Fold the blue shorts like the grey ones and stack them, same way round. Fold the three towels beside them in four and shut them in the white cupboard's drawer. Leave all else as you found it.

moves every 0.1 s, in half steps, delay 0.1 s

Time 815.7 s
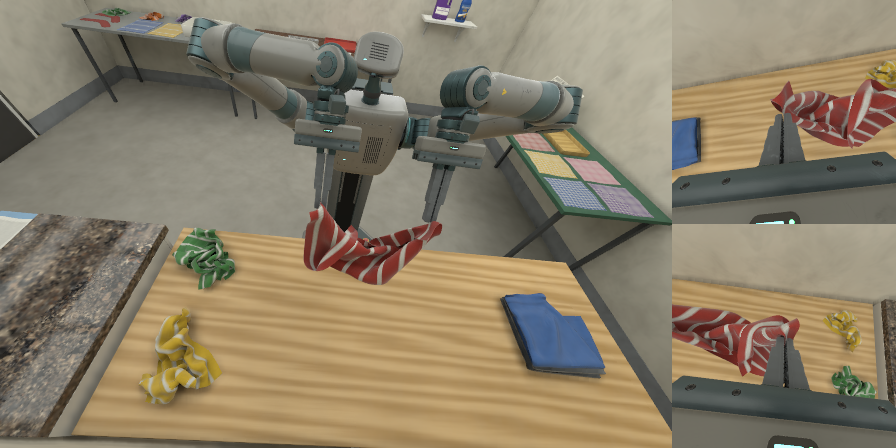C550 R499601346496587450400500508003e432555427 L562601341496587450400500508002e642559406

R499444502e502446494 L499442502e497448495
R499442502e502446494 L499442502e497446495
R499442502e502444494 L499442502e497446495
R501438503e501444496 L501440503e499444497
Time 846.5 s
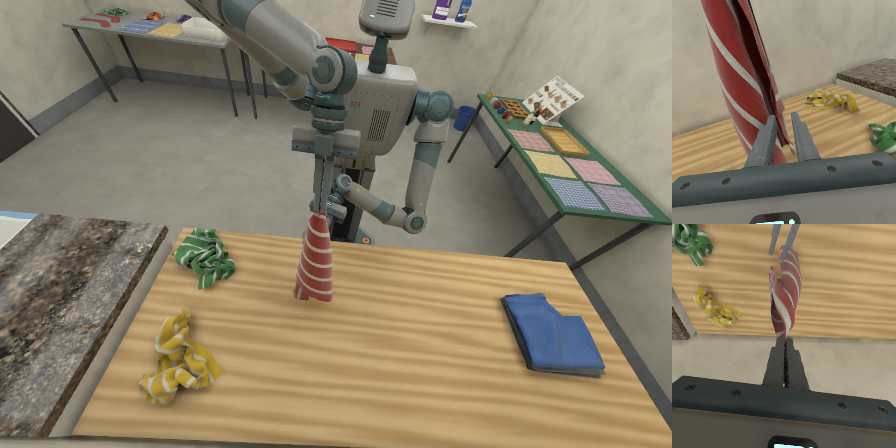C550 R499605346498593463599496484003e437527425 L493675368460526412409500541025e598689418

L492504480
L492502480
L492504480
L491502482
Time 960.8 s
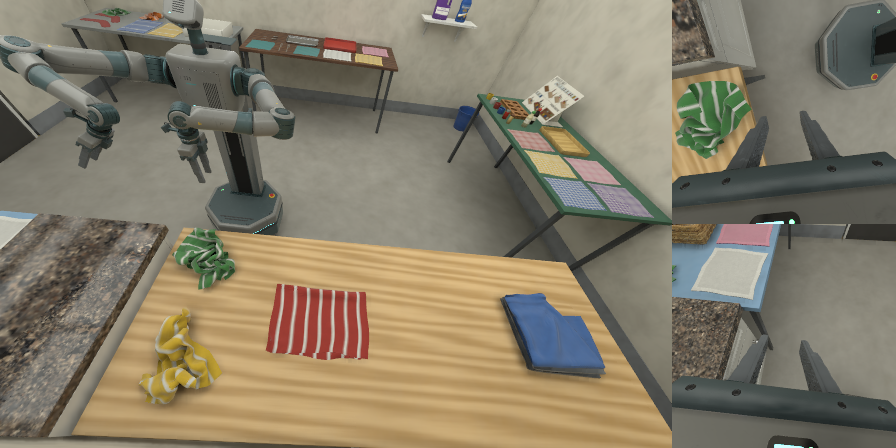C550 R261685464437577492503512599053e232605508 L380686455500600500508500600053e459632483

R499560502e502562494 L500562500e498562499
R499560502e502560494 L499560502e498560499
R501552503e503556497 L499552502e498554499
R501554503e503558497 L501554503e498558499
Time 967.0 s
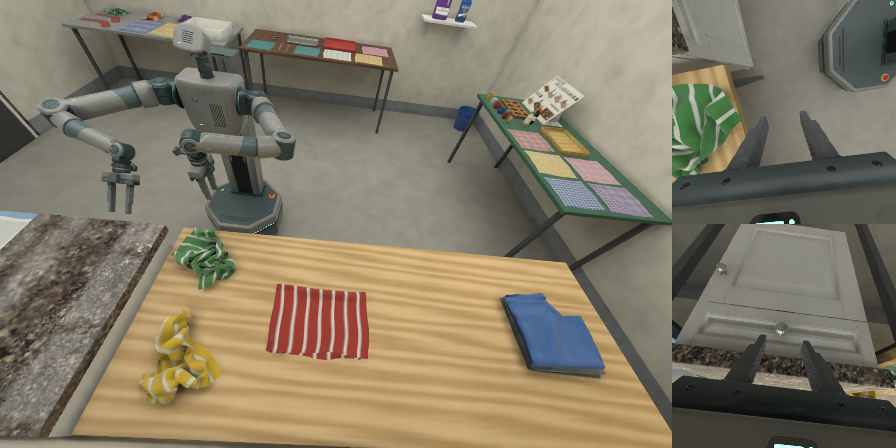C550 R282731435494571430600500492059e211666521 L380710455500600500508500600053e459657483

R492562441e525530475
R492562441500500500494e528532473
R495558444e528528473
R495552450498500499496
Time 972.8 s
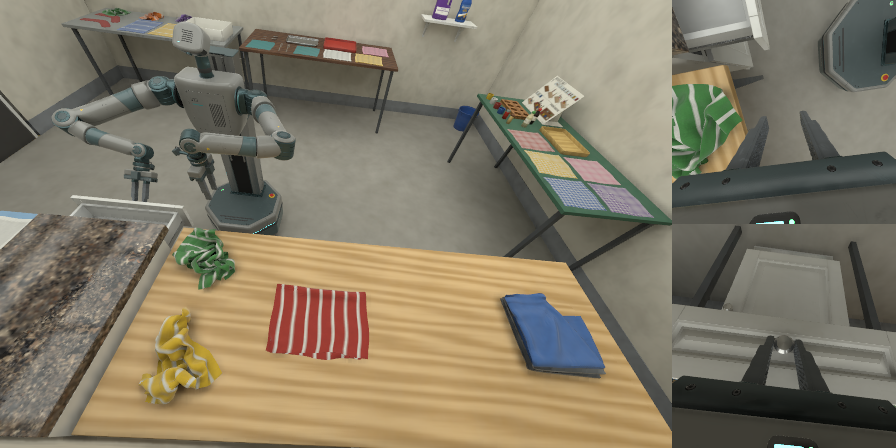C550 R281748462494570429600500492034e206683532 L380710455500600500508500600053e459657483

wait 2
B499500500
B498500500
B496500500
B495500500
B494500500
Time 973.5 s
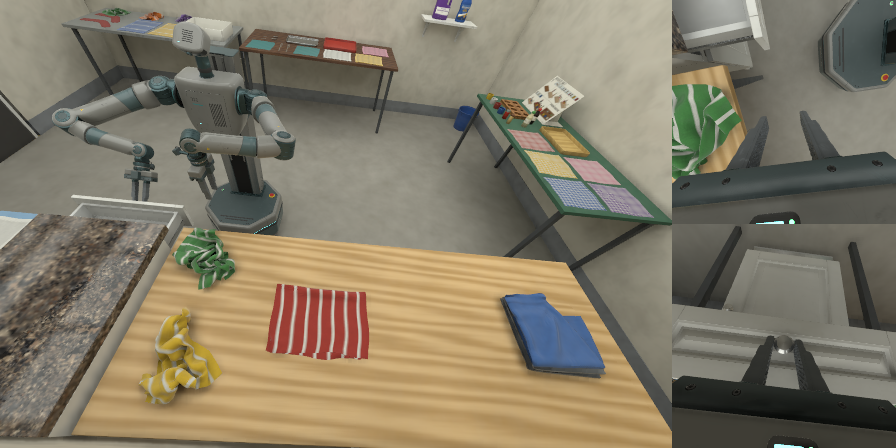C550 R281748463494570429600500492034e206683533 L380710456500600500508500600053e459657484

B493500500
B492500500
B491500500
B489500500
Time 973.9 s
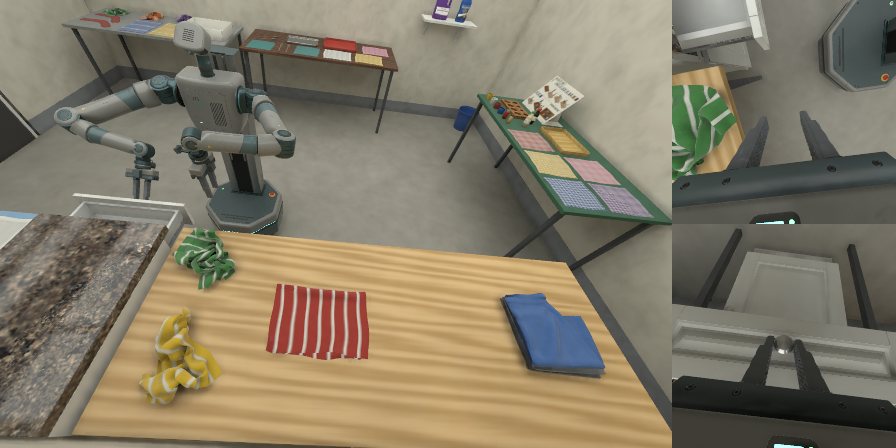C550 R281748466494570429600500492034e206683536 L380710459500600500508500600053e459657487

B488499500
B488499500
B487500500
B486500500
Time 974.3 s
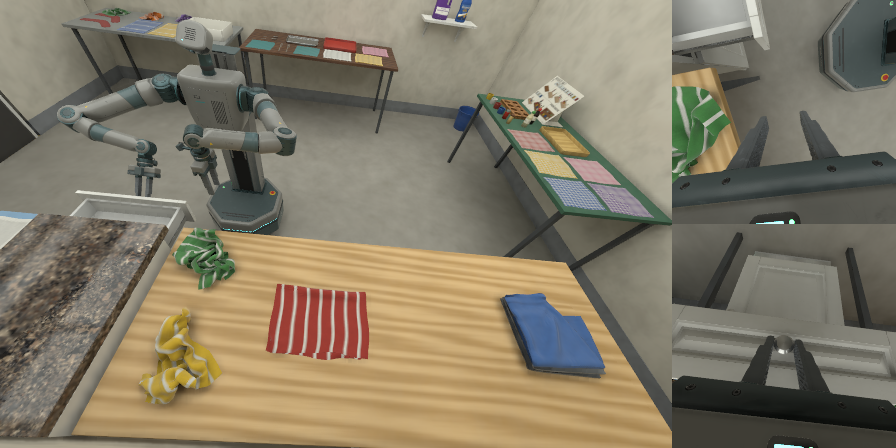C550 R282748471494570429600500492034e206683541 L380710464500600500508500600053e459657492

B485499500
B485499500
B484500500
B484500500
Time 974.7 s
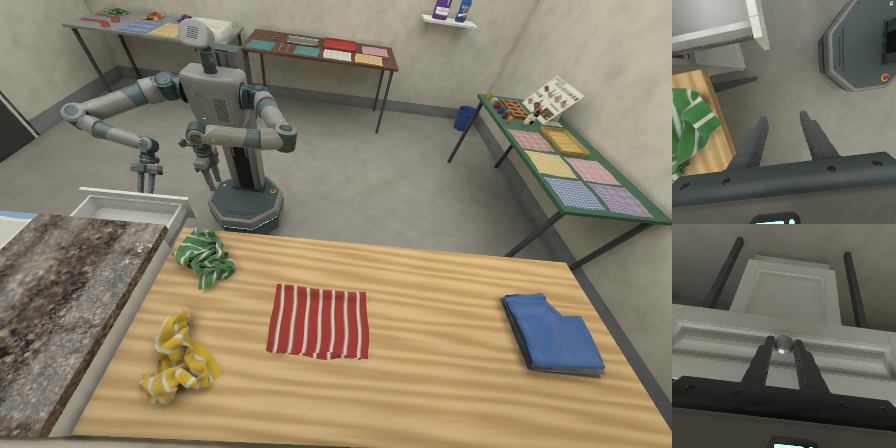C550 R282748477494570429600500492034e206683547 L381710470500600500508500600053e460657498

B483499500
B483499500
B483500500
B483500500
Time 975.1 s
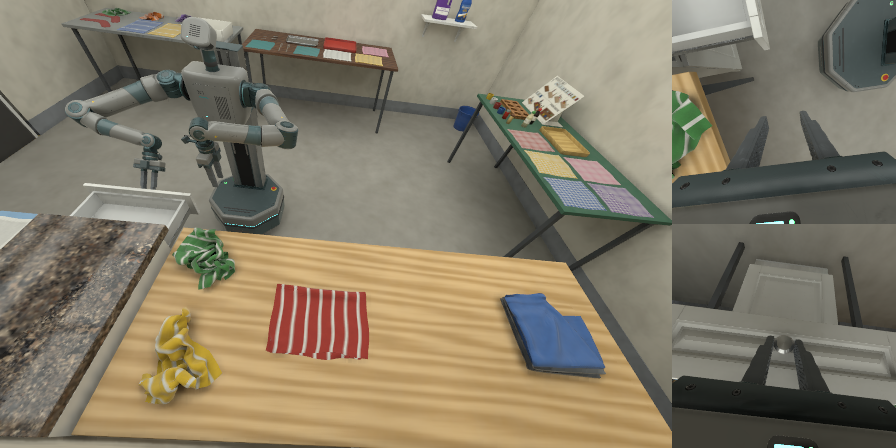C550 R282748484494570429600500492034e206683554 L381710477500600500508500600053e460657505

B482499500
B482499500
B483500500
B483500500
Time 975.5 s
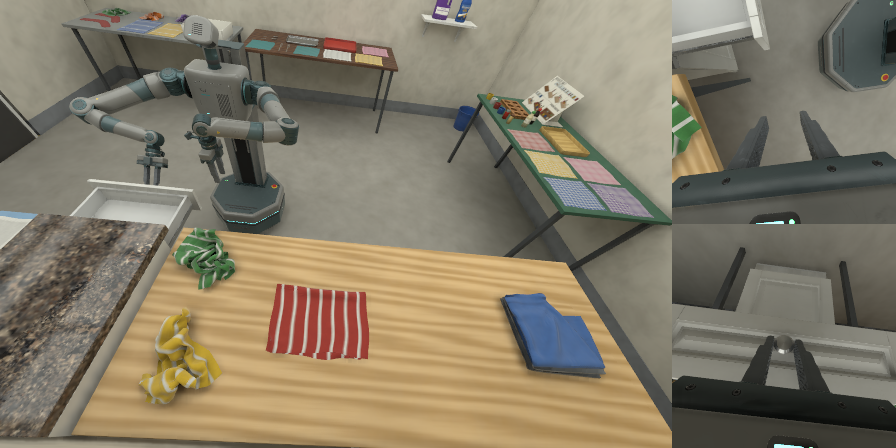C550 R283748492494570429600500492034e207683562 L381710485500600500508500600053e460657512

B483499500
B483499500
B484500500
B485500500
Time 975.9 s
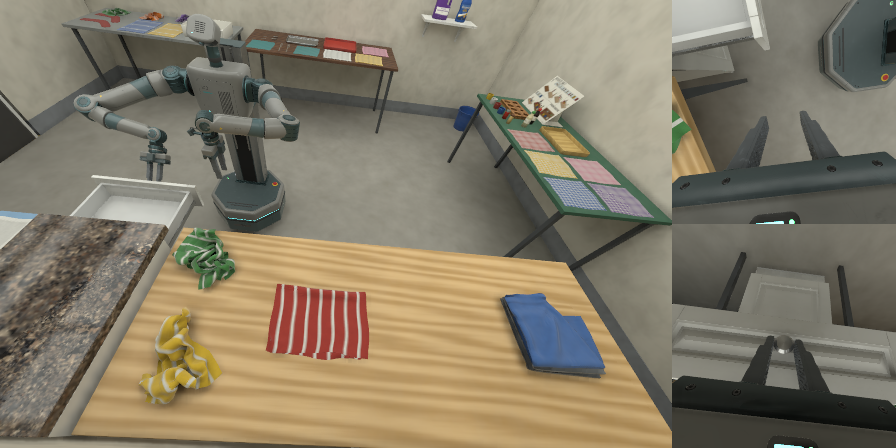C550 R283748498494570429600500492034e207683569 L382710491500600500508500600053e461657520

B485499500
B486499500
B487500500
B488500500
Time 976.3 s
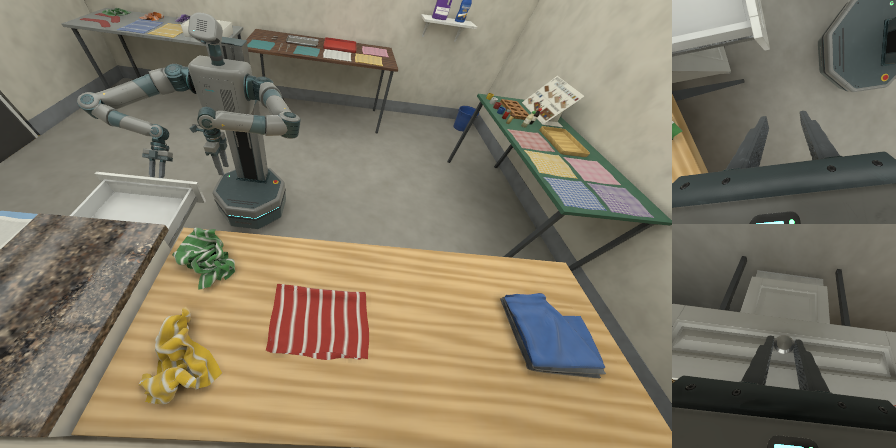C550 R283748505494570429600500492034e207683575 L382710498500600500508500600053e461657526

B488500500
B489499500
B490500500
B491500500
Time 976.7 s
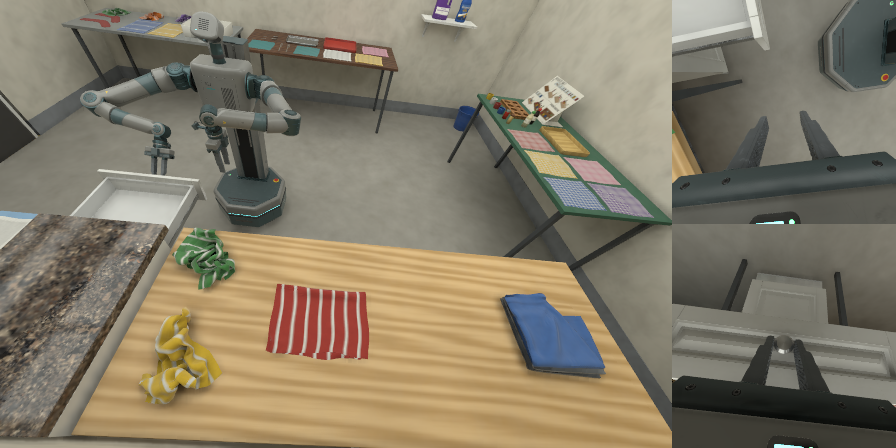C550 R283748510494570429600500492034e208683580 L382710502500600500508500600053e461657531

B492500500
B494499500
B495500500
B496500500
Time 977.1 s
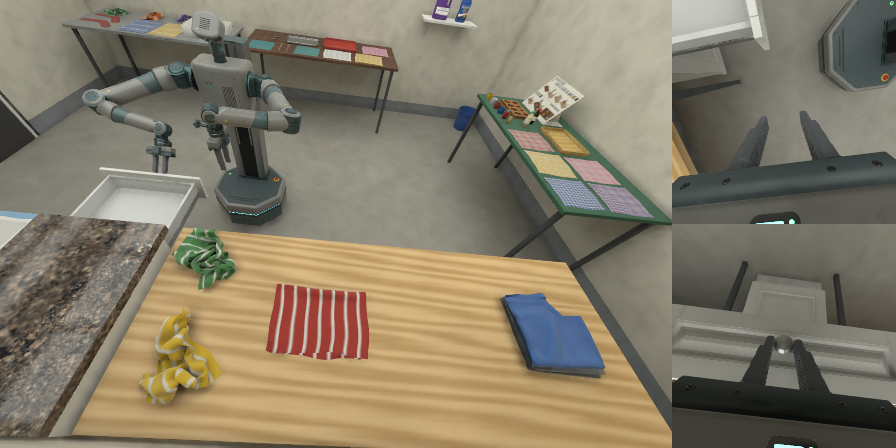C550 R284748513494570429600500492034e208683584 L382710506500600500508500600053e461657534

B497500500
R504498506
hold
hold
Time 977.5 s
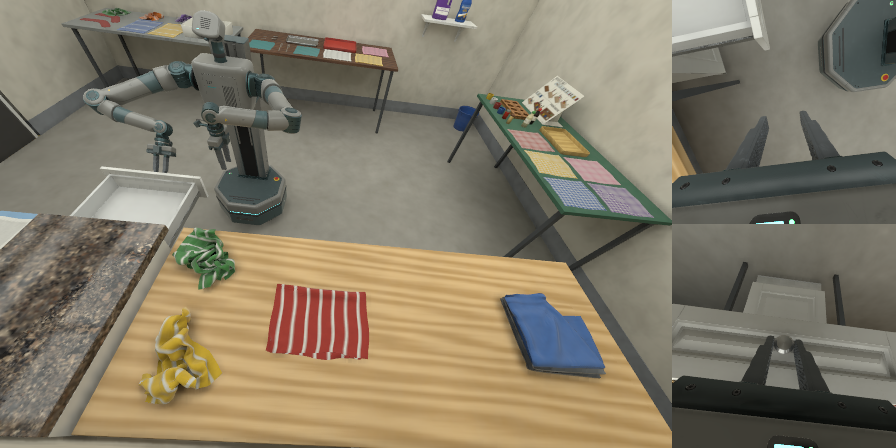C550 R284748515494570429600500492034e208683585 L382710508500600500508500600053e461657535

R502498501500500500500
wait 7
R502498501500500500516
hold
hold
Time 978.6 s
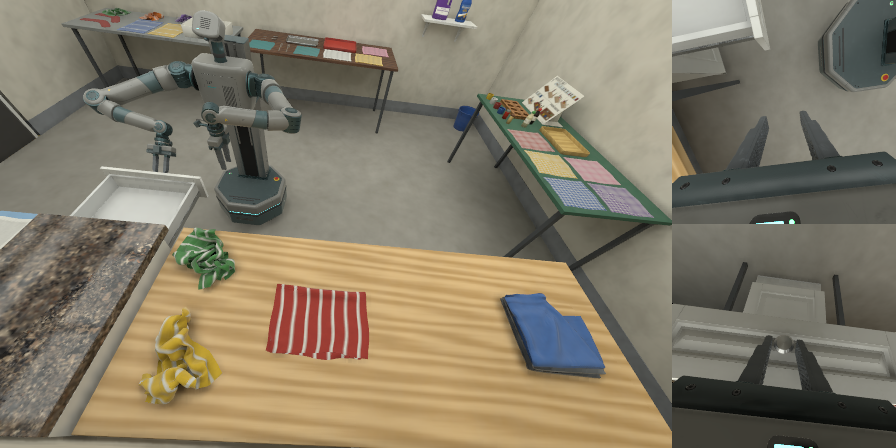C550 R284748515494570429600500492050e208683585 L382710508500600500508500600053e461657535

hold
R499498502500500500510
hold
hold
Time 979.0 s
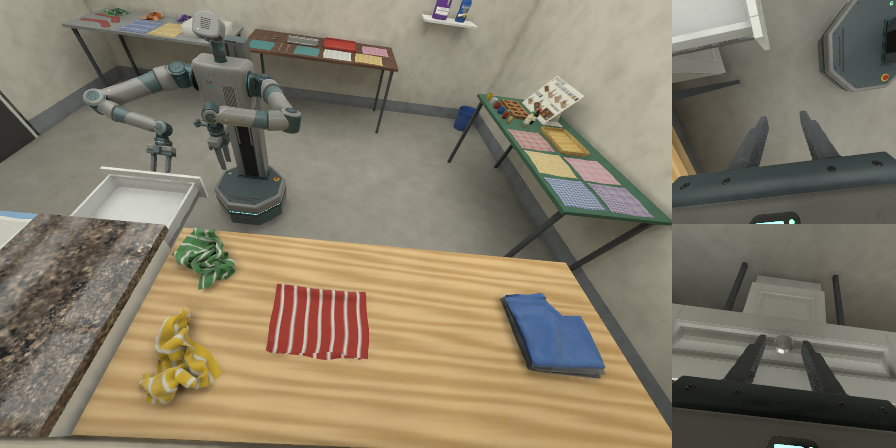C550 R284748515494570429600500492060e208683585 L382710508500600500508500600053e461657535

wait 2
R503484518504500499500 L501490503
R505466531511500499500 L501482503
R505440542519502500500 L501470503500502500500
R505420542525502500497 L502462501500508500500
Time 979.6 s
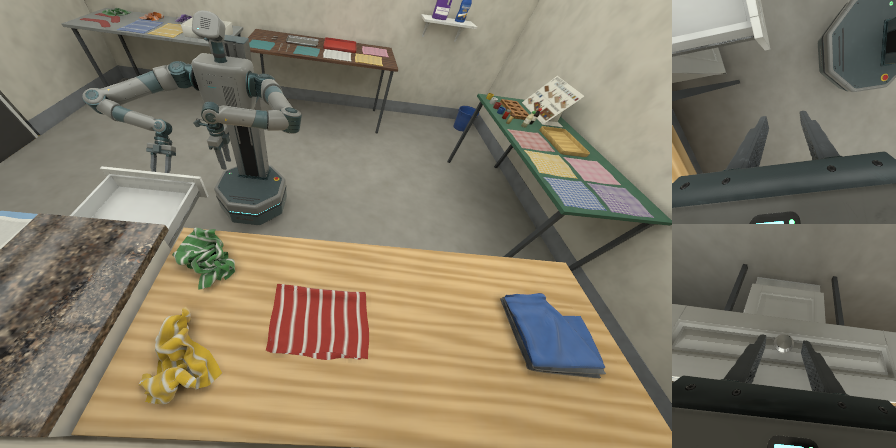C550 R284747517495572431600500492060e207682585 L382709508500600500508500600053e461656535

R508404532528502499500e500420481 L500458494500520500500
R511396518526500498500e506412475 L499458485500530500500e490472497
R517392506526500498500 L498462474500540500500e488468498
R521390500523500499500 L498464468500544500500e484468497
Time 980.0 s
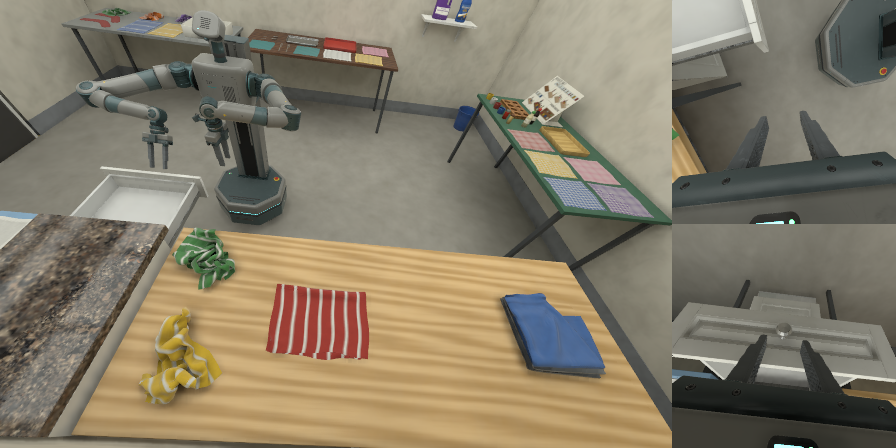C550 R285734522495580441600500491057e207671583 L382703507500600500516500599053e460653535

R526390498523500499500 L497466463500546500500e482468496
R530394497521500499500 L498468461500546500500e482460498
R534398492520500498500 L496468461497544501500
R541400490517500499500 L490468461497544501500
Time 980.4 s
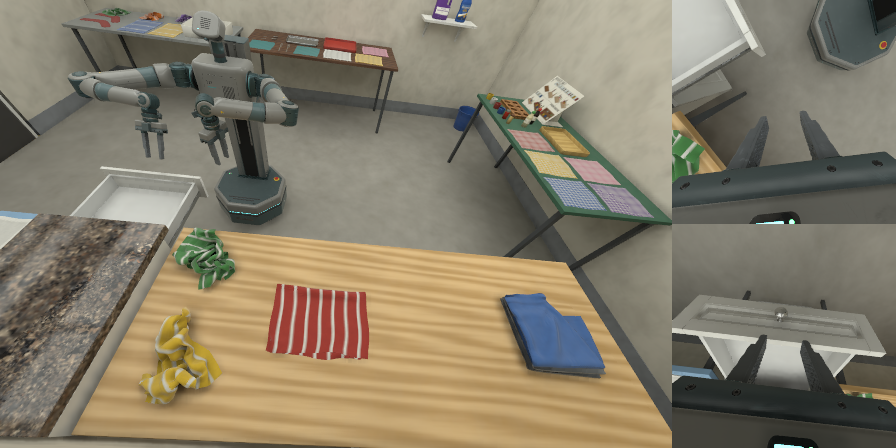C550 R288717521495587451600500491057e210658578 L382698501500600501539499592053e458647535

R547402486515500499500 L483470461497544501500
R552406481515500499500 L479470460500546500500
R553416479513500498500 L479474460500542500500
R553424479511500499500 L478476463500538500500
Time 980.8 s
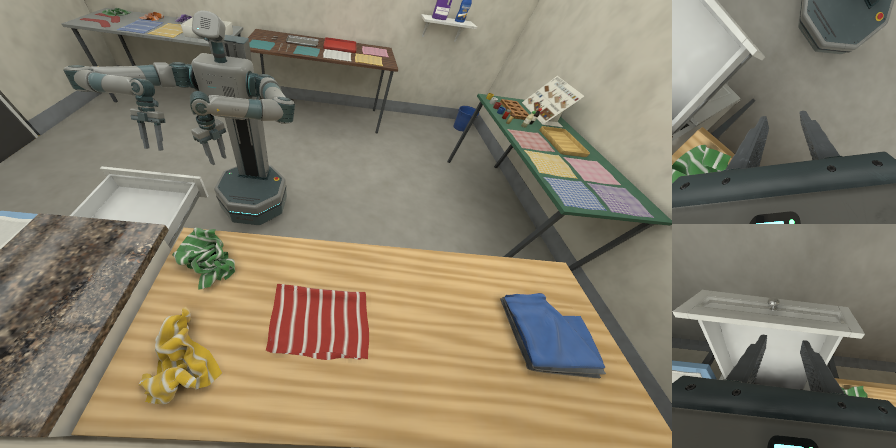C550 R295702519496591460600500491057e217648571 L380693495500600500561500580053e453644534

R545442485509500499500 L482482471498530499500
R535454488506500500500e536466474 L486486479498522499500
R521472494 L491490489498514499500
R511484497
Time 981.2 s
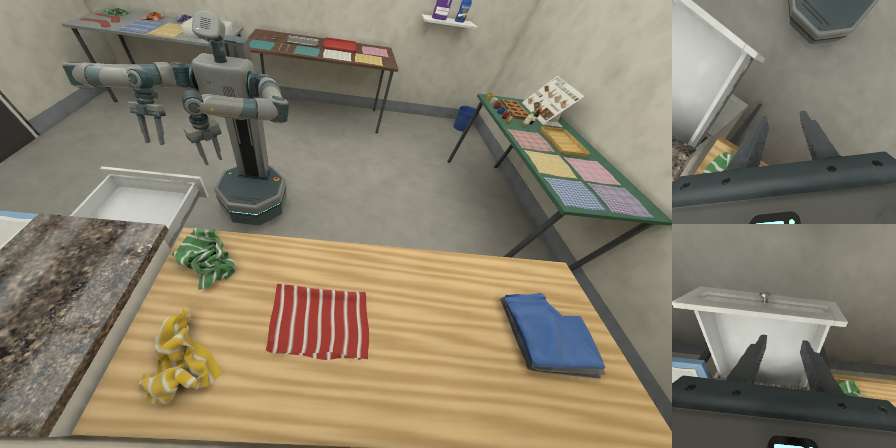C550 R302692515497594465600500491057e225641565 L377690489500600500574500567053e447643532

hold
hold
hold
R518500508503500499500 L496500501499506502500
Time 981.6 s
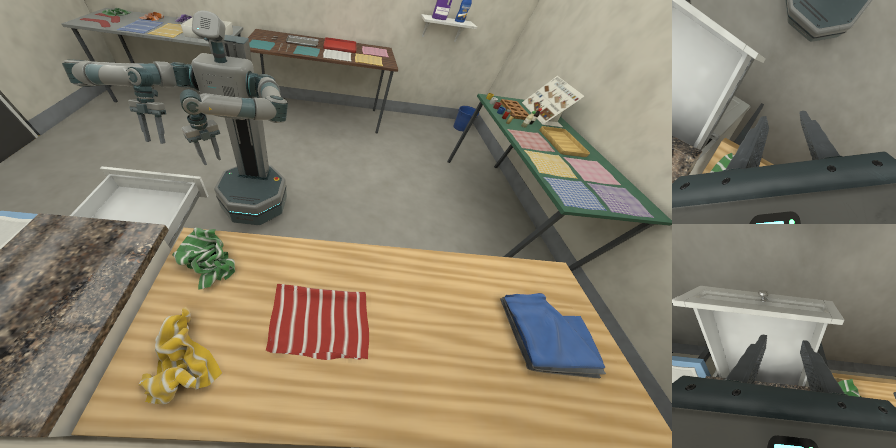C550 R303690515496594466600501491057e226639564 L376690488500600500576500565053e446642532

R537504516506498500500 L490504499499514502500
R564508529511498499500 L480508498500524500500
R586510539515498499500 L472510495500534500500
R601512545518500497500 L466512493500538500500
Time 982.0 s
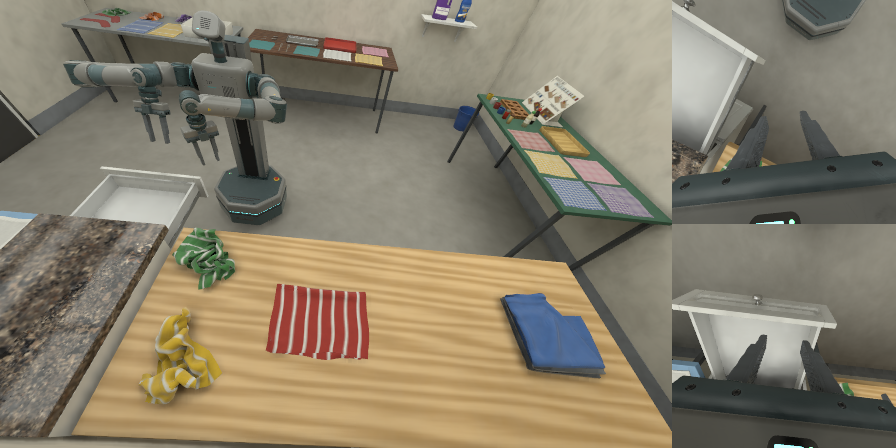C550 R309691517497595469600500492057e229639561 L374691488500600500581500558053e445643531

R608512550520500498500 L464512495500542500500e463506490
R610512550520500498500 L464512495500542500500
R610512550520498498500 L464512495500542500500
R610512549520498498500 L462512494499542502500
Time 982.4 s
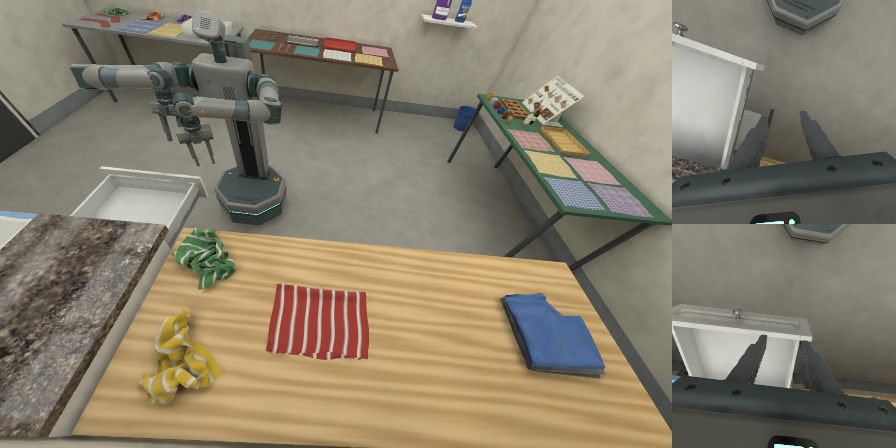C550 R326693524498598479600500492057e243637552 L368693487500600500592500539053e440644530

R610514550520498498500 L462514494499542502500
R610514550520500498500e598500458 L462514494497544501500
R608512550520500498500 L464512495498542499500
R601510545518500497500 L466510495498540499500
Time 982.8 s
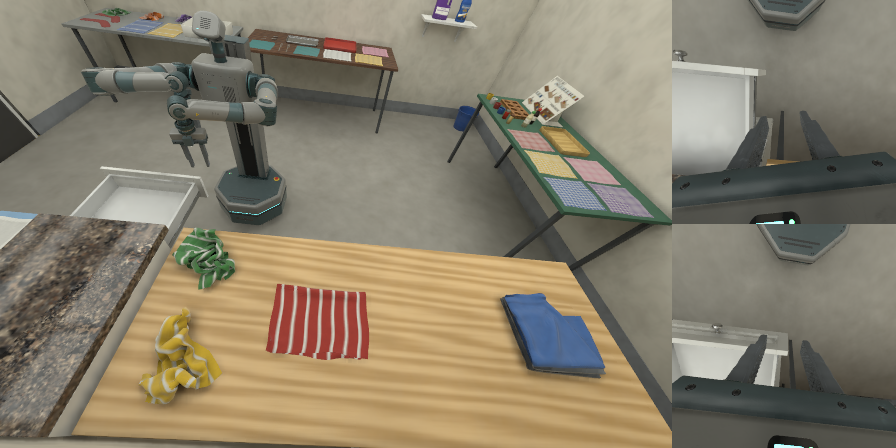C550 R341695531499599488600501493057e258637545 L363695485500600500598500519053e434645528

R589510542516498497500 L468510496500536500500
R571508534511498497500 L474508496499528502500
R553506526509500497500 L480506498499522502500
R532504517
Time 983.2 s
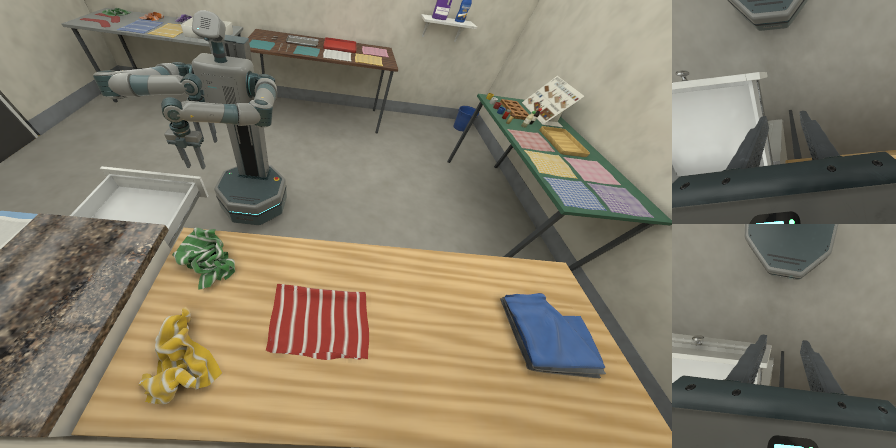C550 R357697538500600498600500493057e272637540 L357697484500600500600500497053e429647527

R518502510
hold
R501498503500500500500
hold
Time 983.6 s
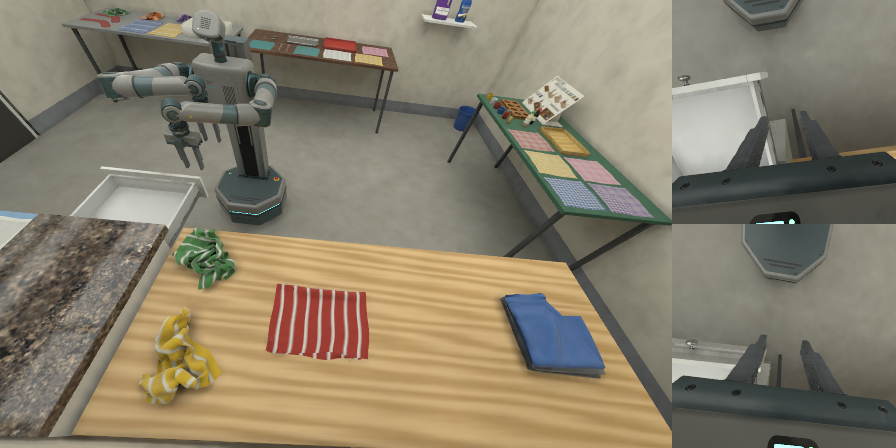C550 R360697539500600500600500493057e276638539 L356697484499600500600501493053e428647527

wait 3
L499498504
R497500503
L499496504
hold
R499498502
hold
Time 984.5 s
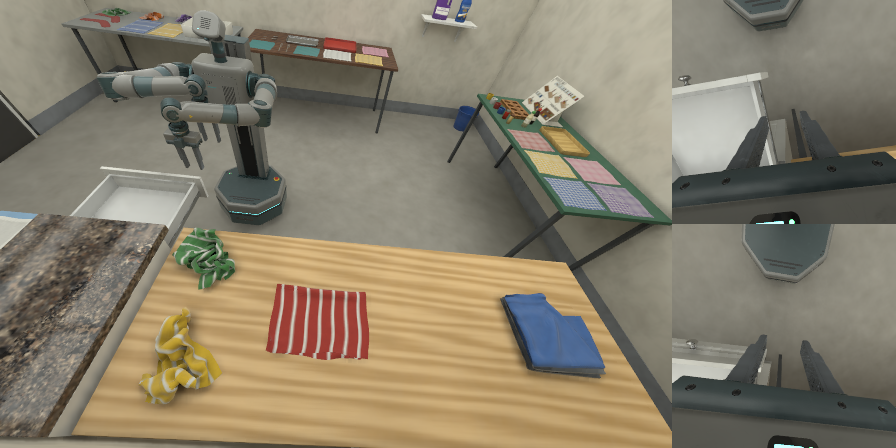C550 R360698539500600500600500493057e275638539 L356697484499600500600501493053e428647527

hold
B501501500
B503503500
B507507500
B511511500
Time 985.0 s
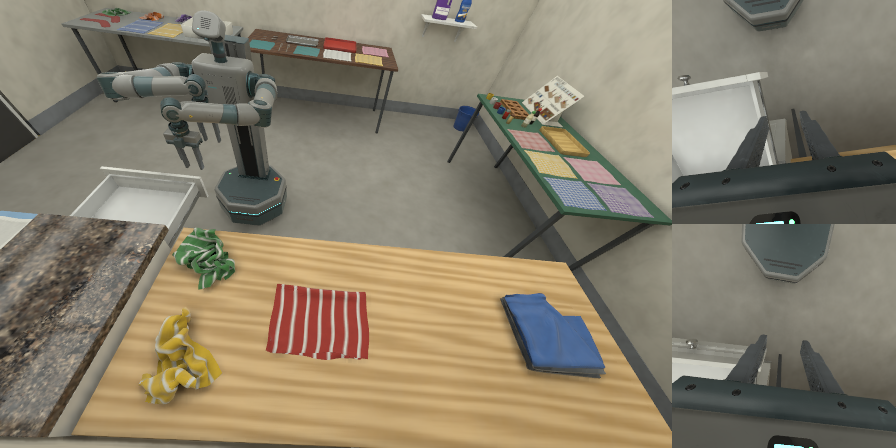C550 R360697539500600500600500493057e276638539 L357697483499600500600501493053e429647527

B515515500
B519518500
B522522500
B525525500
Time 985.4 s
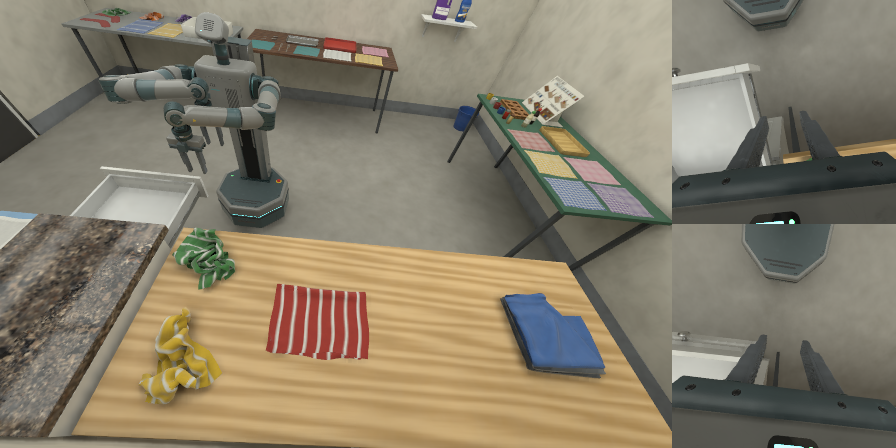C550 R367697531500600500600500493057e281638532 L363697476499600500600501493053e434647520

B529528499
L501498503 B532531500
B535534500
B538537500
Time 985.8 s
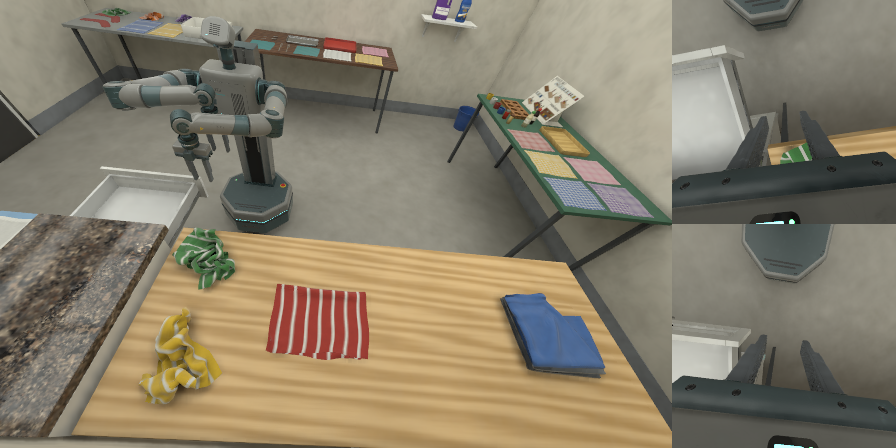C550 R378697518500600500600500493057e292638520 L374697463499600500600501493053e445647507

B541540499
B543543500
B545545500
B548546500
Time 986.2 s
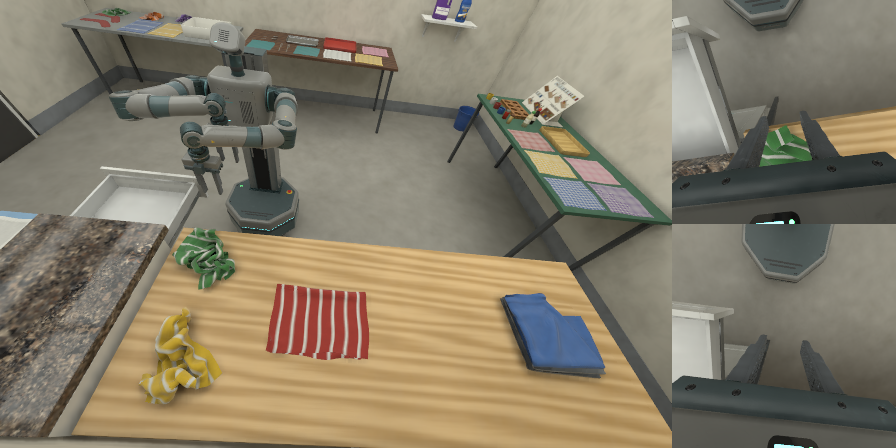C550 R394697499500600500600500493057e307638501 L390697444499600500600501493053e460647489

B550548500
B551550500
B552551499
B553552499
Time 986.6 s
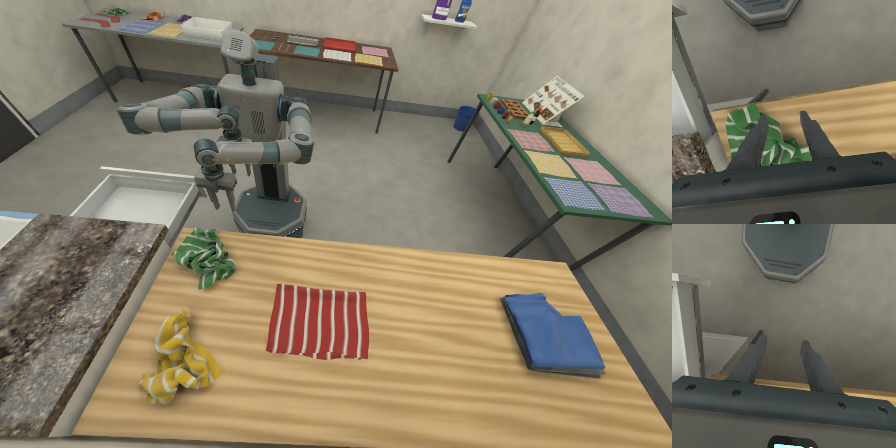C550 R410697479500600500600500493057e326638479 L406697424499600500600501493053e479647467

B554553500
B554553500
B555553500
B555554500
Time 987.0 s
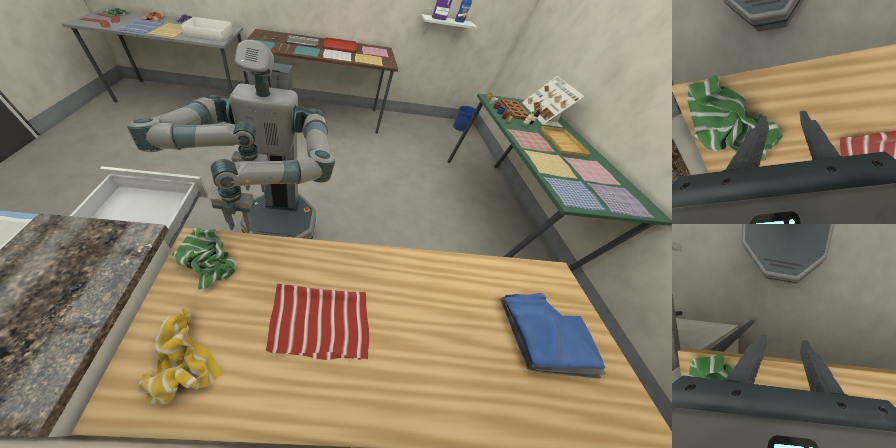C550 R433697451500600500600500493057e346638455 L429697396499600500600501493053e499647442

B554554500
B553553499
B553552499
B552551500
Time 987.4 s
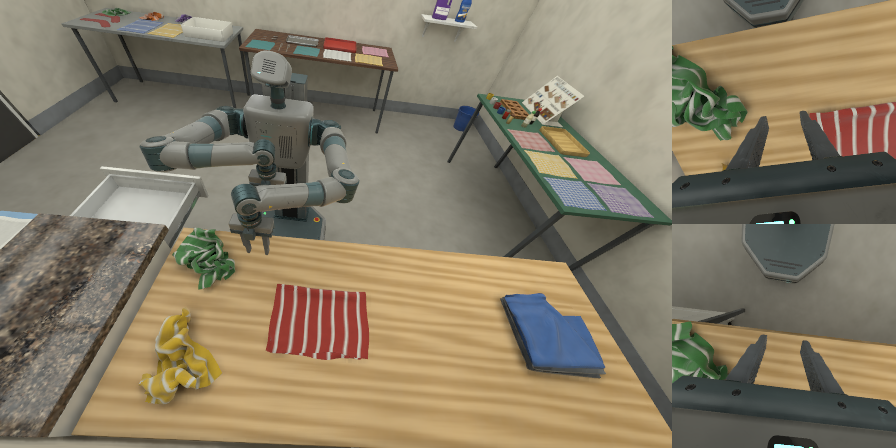C550 R454697427500600500600500492057e367638430 L450697372499600500600501493053e520647417

B551549500
B549548500
B547546500
B545544500
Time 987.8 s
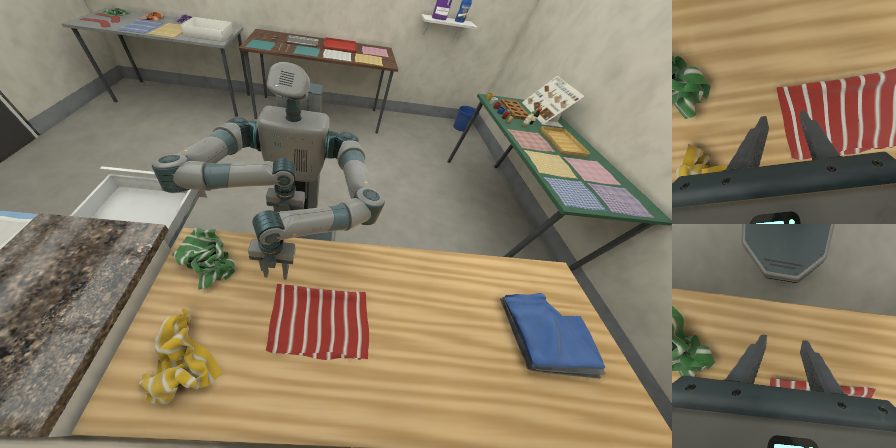C550 R473698404500600500600500492057e386638407 L469697349499600500600501493053e539647394

B543542499
B540540499
B538537500
B535534500
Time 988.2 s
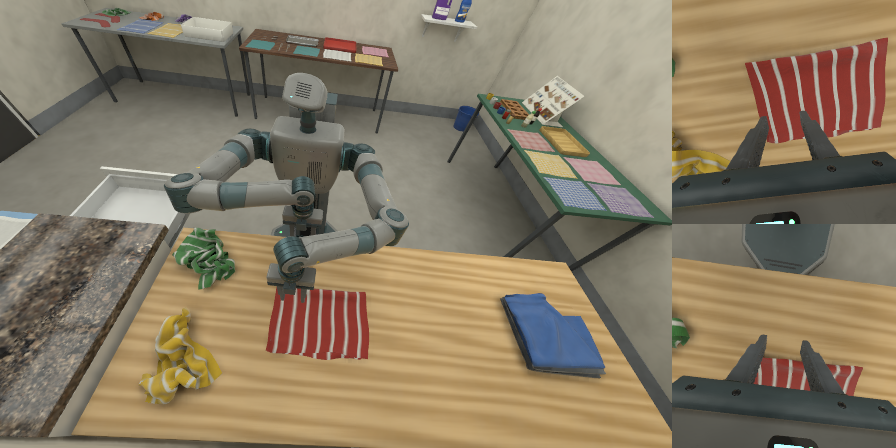C550 R487697386500600500600500492057e403638387 L483697331499600500600501492053e555647374

B532531500
B528527500
B525524500
B521521500
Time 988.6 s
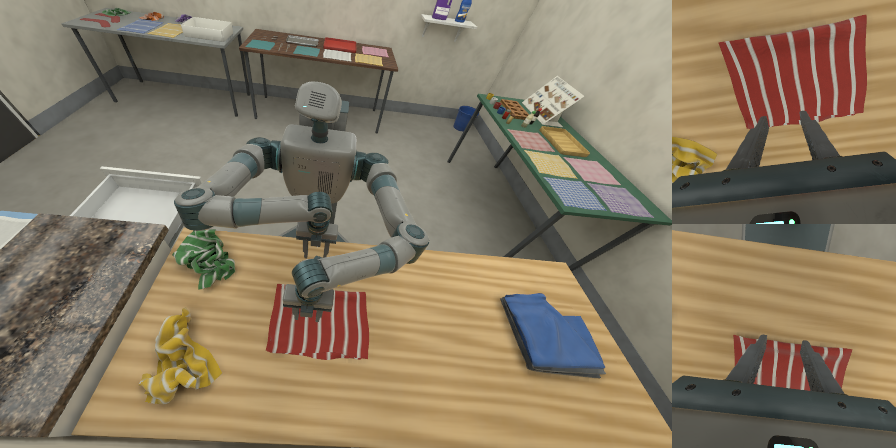C550 R501698370500600500600500492057e415638372 L497697315499600500600501493053e568647359

B518518500
B514514500
B510510500
B506506500
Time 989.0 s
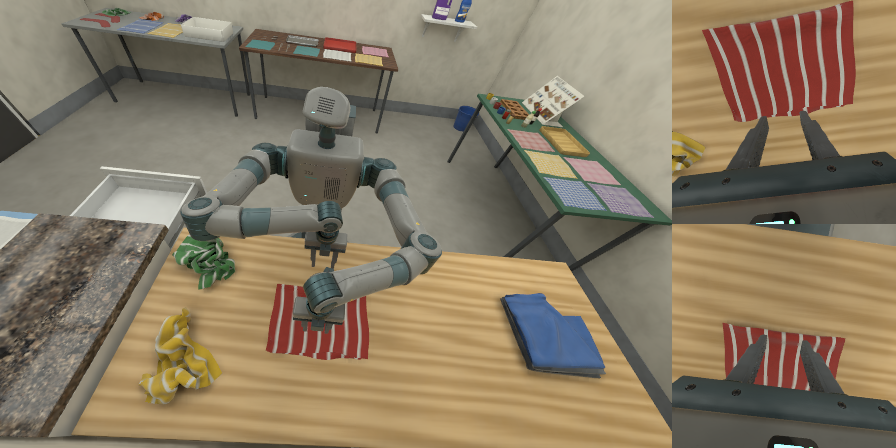C550 R507698363500600500600500492057e422638364 L503697307499600500600501492053e575647351

B503503500
hold
hold
hold
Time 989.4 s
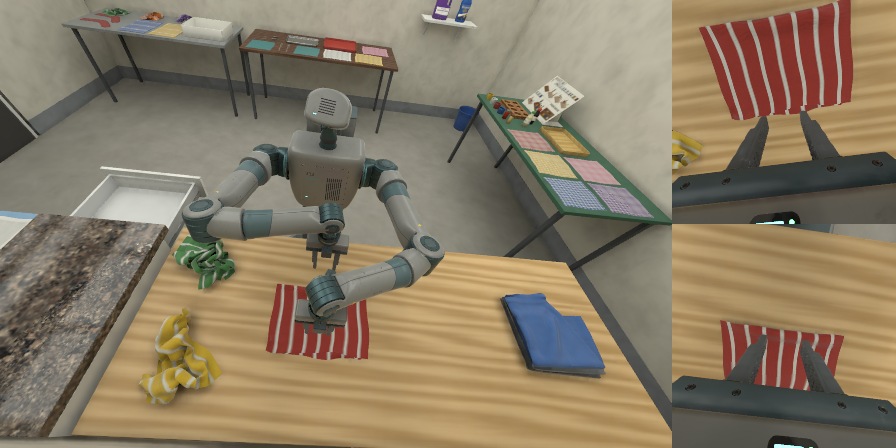C550 R508697362500600500600500492057e424638362 L504697306499600500600501492053e577647349

hold
R500510500 L501510498
R499524497 L501524496502500501500
R500546494500498500500 L502544492504498499500
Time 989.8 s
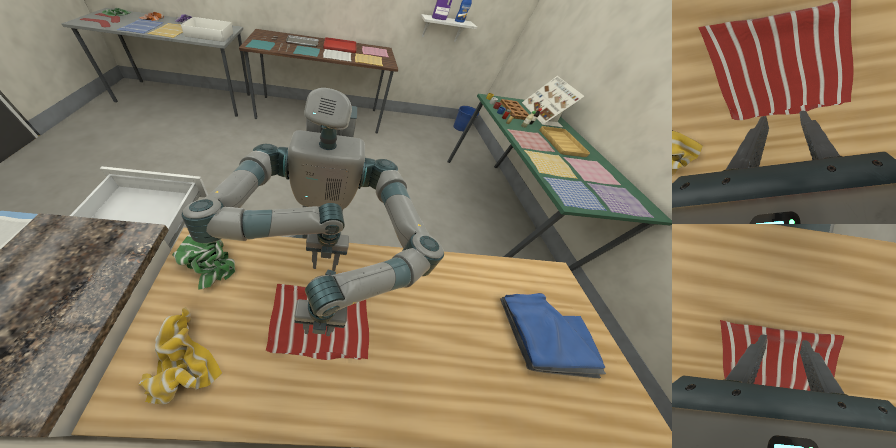C550 R508698361500600500600500492057e424638362 L504698306499600500600501492053e576647349

R499562489 L503562490
R500572487 L504572487507498498500
R500576487500496500500 L504576487507498498500
R500576487 L506576487507498498500
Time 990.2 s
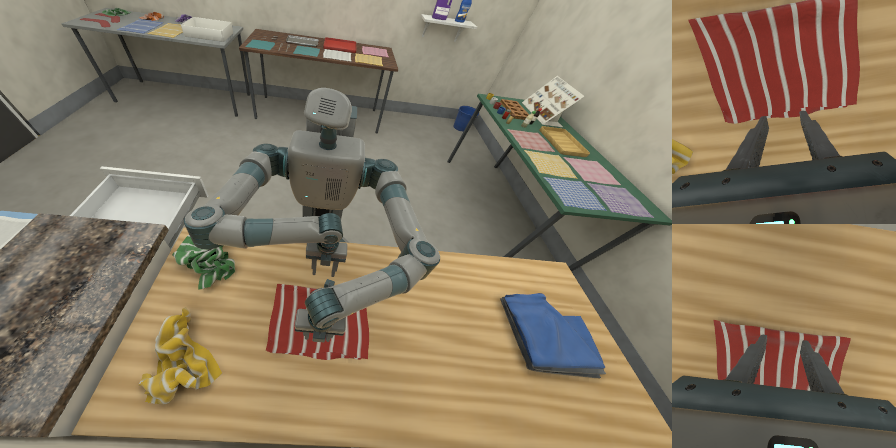C550 R508708359500600500600500493057e424643361 L505708304500600503600500493053e576652348

R500576487 L506578487507496498500
R500576487500498500500 L507578485e486540498
R501576485500498500500 L504578487506498500500
R500572487 L504570487504498499500
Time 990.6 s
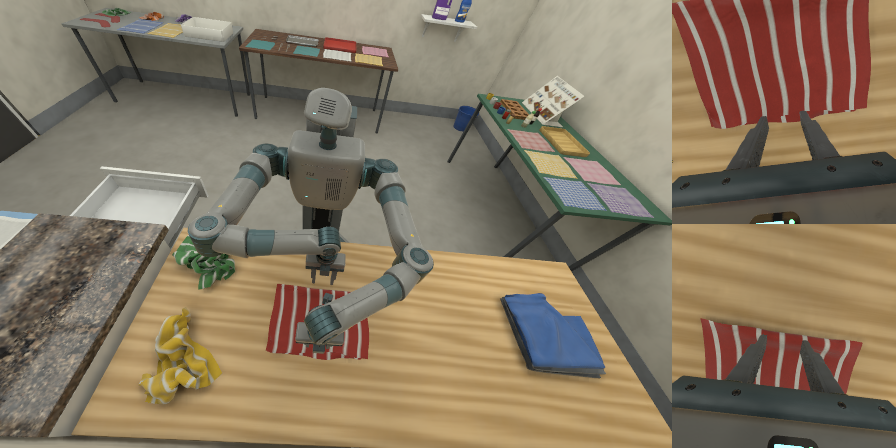C550 R508720357500600500600500495057e423652360 L506720302501600507600500495053e574660348

R499564489498498499500 L504564489504498499500
R500552494498498499500 L503550490503498499500
R500538494 L502536494503498499500
R501522498500498500500 L501522498
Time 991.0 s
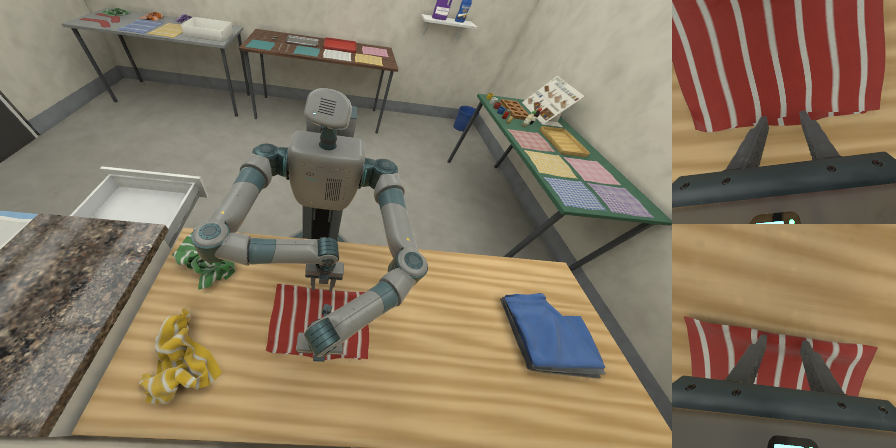C550 R508729355500600500600500496057e424659359 L506729300501600510600500496053e572665347

hold
hold
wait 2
R499504502 L501504503
R499510502 L501510503
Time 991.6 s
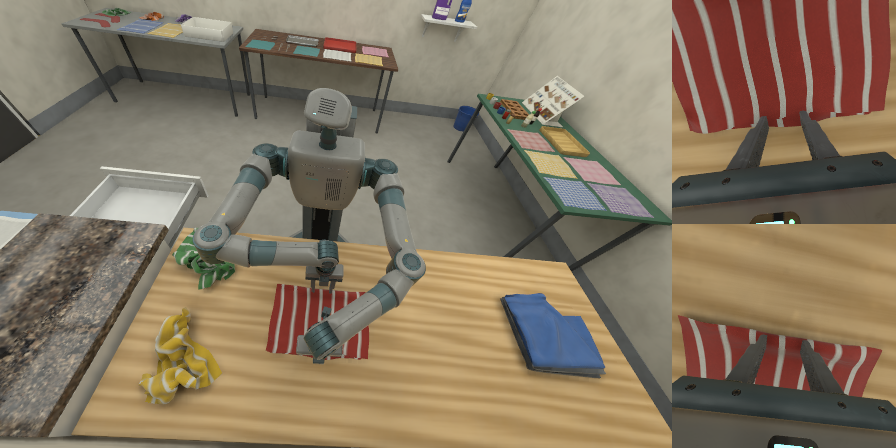C550 R508732355500600500600500497057e424661359 L506732299501599510600499497053e571667347

R499516502 L501516503
R499518502 L499518502
R499518502497500501497 L499518502
R499518502 L499516504
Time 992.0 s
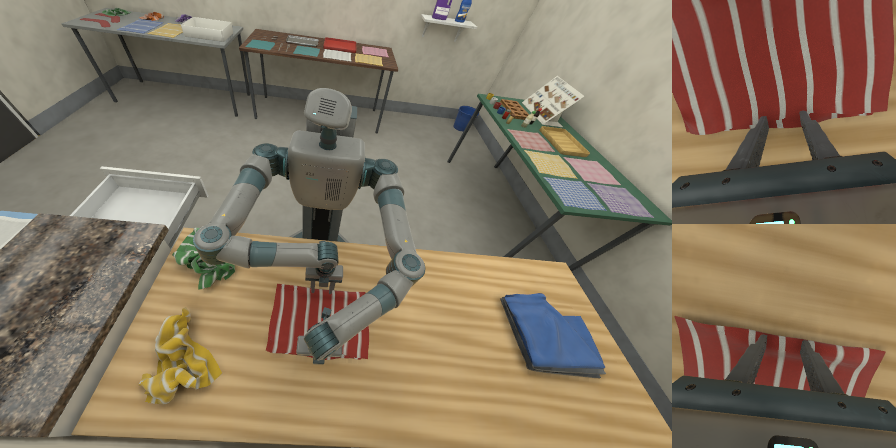C550 R508734355500600500600500497057e424662359 L506734299501599510600499497053e571668348

L501510503
R499506502500500500500
L501502503
R500500500 L501502503500500500500
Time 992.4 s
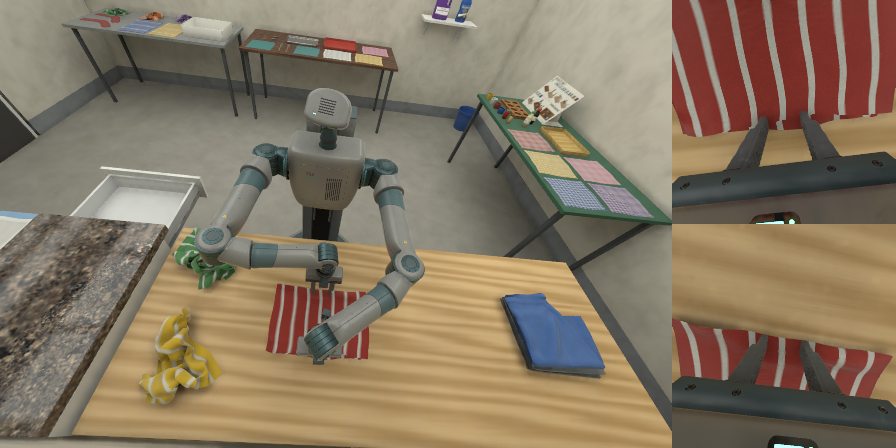C550 R508737355500600499600500497054e424663359 L506737299501599510600499497054e571669348

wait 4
R499502502 L501504503
R499504502
hold
R499506502 L501506503
hold
hold
